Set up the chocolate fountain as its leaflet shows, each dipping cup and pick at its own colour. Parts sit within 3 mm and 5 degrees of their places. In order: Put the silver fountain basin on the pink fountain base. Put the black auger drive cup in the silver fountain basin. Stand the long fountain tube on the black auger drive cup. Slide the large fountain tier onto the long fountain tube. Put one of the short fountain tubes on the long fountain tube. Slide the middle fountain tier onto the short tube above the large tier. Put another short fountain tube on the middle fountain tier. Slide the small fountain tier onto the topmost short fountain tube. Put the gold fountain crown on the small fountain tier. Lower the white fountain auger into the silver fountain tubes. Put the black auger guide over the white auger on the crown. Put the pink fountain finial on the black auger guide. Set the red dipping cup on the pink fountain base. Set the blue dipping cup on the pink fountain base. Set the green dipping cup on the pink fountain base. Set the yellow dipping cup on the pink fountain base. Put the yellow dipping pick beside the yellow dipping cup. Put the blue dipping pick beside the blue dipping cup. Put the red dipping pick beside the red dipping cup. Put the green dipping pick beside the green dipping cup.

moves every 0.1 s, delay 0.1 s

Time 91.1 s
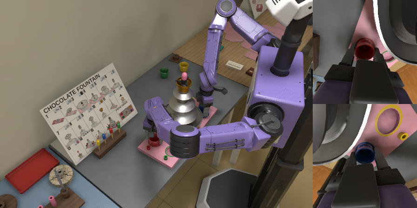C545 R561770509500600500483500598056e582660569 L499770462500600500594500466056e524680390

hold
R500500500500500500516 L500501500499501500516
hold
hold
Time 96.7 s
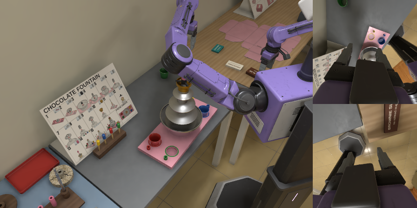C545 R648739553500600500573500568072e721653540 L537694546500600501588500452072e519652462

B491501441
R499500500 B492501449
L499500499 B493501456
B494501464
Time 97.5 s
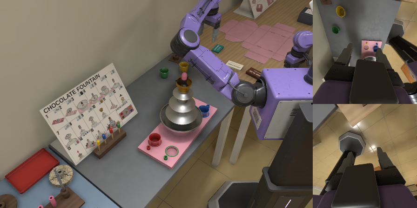C545 R673739544500600500587500549072e743653511 L564694563500600501574500433072e528652487

hold
hold
L500500499
hold
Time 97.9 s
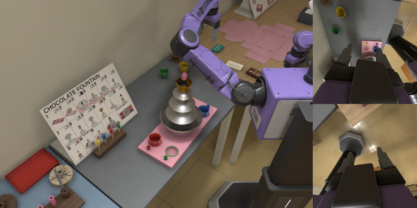C545 R673739545500600500587500549072e743653511 L563694564501600501574500432072e528652488

hold
hold
L497502506501496500506
L493506512502491500500
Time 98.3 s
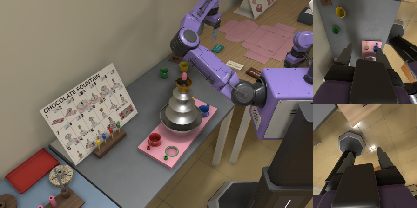C545 R673739545500600500587500550072e743653511 L563694563501600501574500432072e528652488

L488514521503484500500
L485523527505480501500
L483530531505477501500
L482533531506476501500
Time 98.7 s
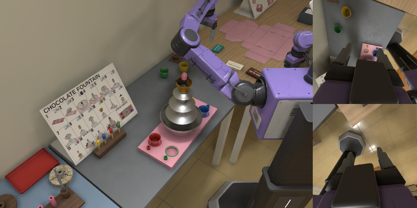C545 R673739544500600500587500550072e743653511 L560699570500600504585502447078e529653490

L481534531506476501500
L481534530507476501500e501512513
L480535529507476501500
L479536527507475501500
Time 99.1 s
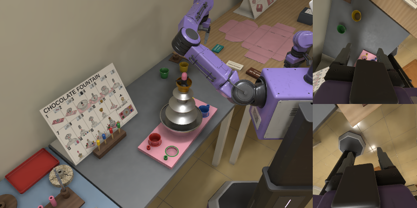C545 R673739544500600500587500550072e743653511 L553710580497599510596506472078e530656494

L476536524506475500500
L474536521506475500500
L472536518506476501500
L471537515506476501500
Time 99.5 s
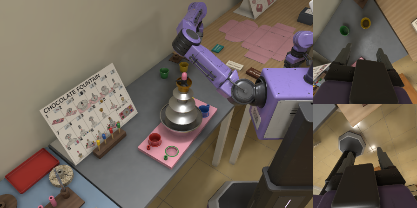C545 R673739545500600500587500550072e743653511 L545722588493599515600507501078e531659498

L470537511507476501500e497512505
L468536508507475501500e495514503
L466535505507475501500
L465535502506475501500
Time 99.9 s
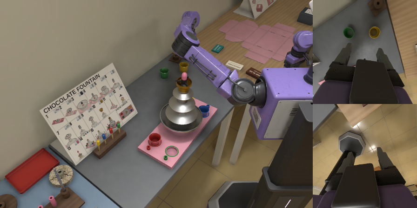C545 R673739545500600500587500550072e743653511 L535734592487597519595508529078e530663501

L465535500506476501500
L465536499506476501500
L466536498506476500500
L467536498506476500500
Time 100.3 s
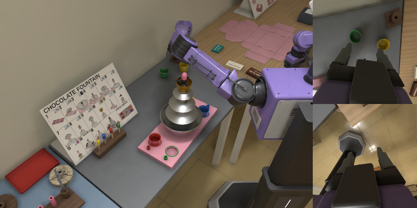C545 R673739545500600500587500550072e743653511 L524746592480596520583506555078e529667501

L469536498506476501500e500515507
L473535498505477501500
L480530499505481501500
L487523499504486501500
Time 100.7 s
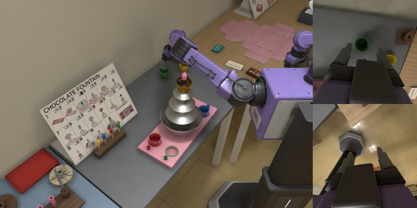C545 R673739544500600500587500550072e743653511 L514758592474595520565502576078e530671504

L494514499
L498506500501496500500
hold
hold
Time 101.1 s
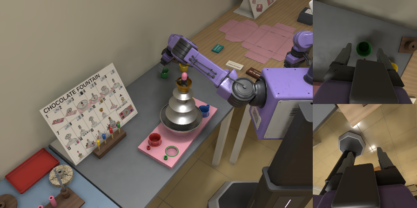C545 R673739545500600500587500550072e743653511 L511763592472594520558500582078e531674506

hold
L501509499
L501517499
L500522499
L500520500
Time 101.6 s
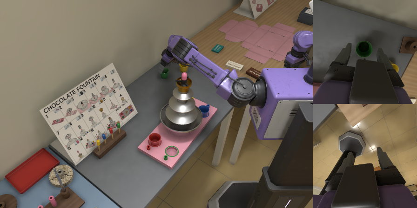C545 R673739544500600500587500550072e743653511 L511765591472594519557500582078e531675506

L500514500
hold
hold
hold
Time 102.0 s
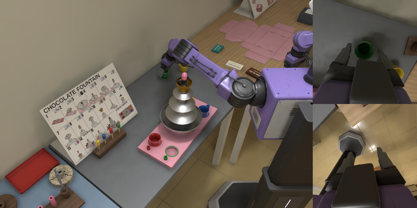C545 R673739545500600500587500550072e743653511 L511771591472594519557500582078e532677508

L500500500500501500460
L500500500500500500460
L500500500500500500460
L500500500500500500490
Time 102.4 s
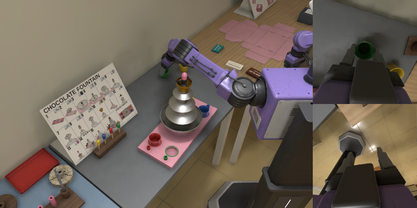C545 R673739545500600500587500550072e743653511 L511771591472594520558500582054e532677508

L500500500500500500490
L500499500500500500490
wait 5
L500490499
L500479496e493490490
L501465489e487481480
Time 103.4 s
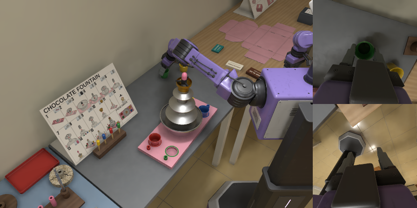C545 R673739545500600500587500550072e743653511 L511769591472594520558500582054e532677508

L503455481e483476471
L504448475e481473464
L505445471e481475460
L505445469e482479458
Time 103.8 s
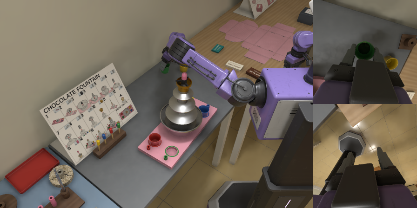C545 R673739545500600500587500550072e743653511 L512755586472594520558500582054e527669500

L505445469e483484458
L505445468
L505446468
L505448467
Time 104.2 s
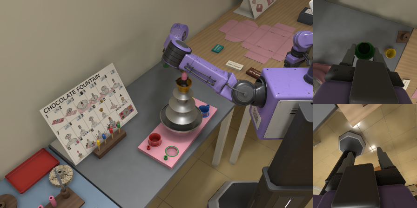C545 R673739545500600500587500550072e743653511 L514736575472594521558499582054e521663485

L505454468e488505465
L504467473e488513472
L503481480e489518480
L501492488e494511491
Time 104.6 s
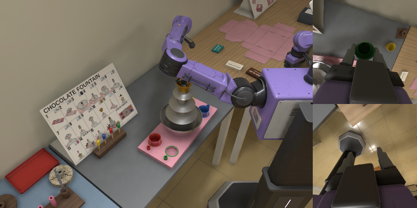C545 R673739544500600500587500550072e743653511 L516722565472594520558499582054e517664473

hold
hold
hold
hold
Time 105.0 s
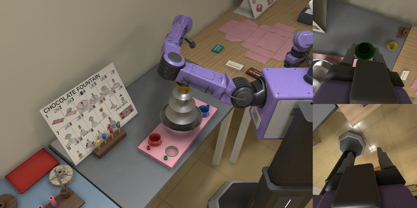C545 R673739545500600500587500550072e743653511 L516721563472594519558500582054e515667470

hold
B500500502
L500500500 B501500508
B503500518
B505500529
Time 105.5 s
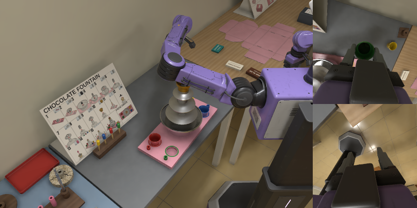C545 R672739545500600500587500550072e743653512 L515721562472594519557500582054e515667469

L498501499 B507500539
R498500500 B509500547
B510500555
R499500500 B511501563
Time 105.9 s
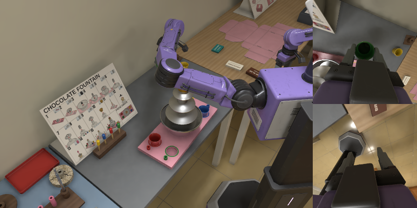C545 R661739550500600500581500559072e735653524 L503721551470594516548500588054e512667458

L500499499 B512501570
B513501574
R499500500 L499500499 B514501578
B515501582
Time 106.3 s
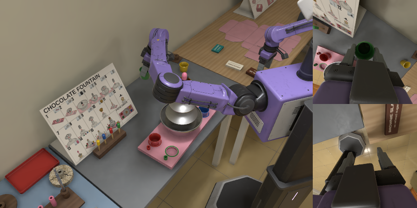C545 R639739556500600500568500573072e716653545 L484721526468594510531500595054e511668437

B515501585
B515501585
B515501585
B515501584
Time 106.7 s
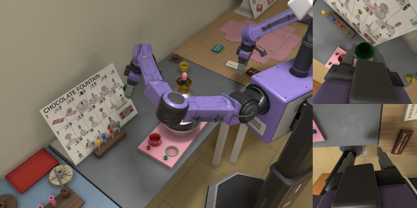C545 R611739557500600500549500587072e689653565 L467721491466594502507500600054e515668411

B514501582
B514501578
B513501572
B512501566
